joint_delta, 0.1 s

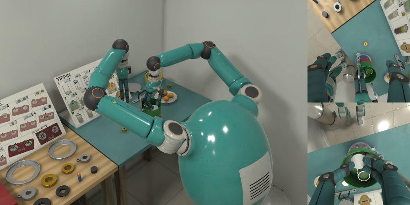R joints 129 35 -84 93 114 -85 -4, 420 48 1036, 0 -1 -100, 4 100 -1, 19, tips 0 -18 145, 12 17 146, -12 17 146. L joints 126 71 -75 96 -64 105 31, 464 203 1148, 1 0 -100, 90 -43 1, 126, tips 0 75 146, 12 -74 147, -12 -74 147. Torso joints 439. Base. Camera -633 823 1945, 66 -49 -57, -59 -81 0

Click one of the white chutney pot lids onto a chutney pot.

R542507513467539463480515t500493500i500508500m500508500 L504502502502501502502500t500499500i500501500m500500500 T499 B500500500
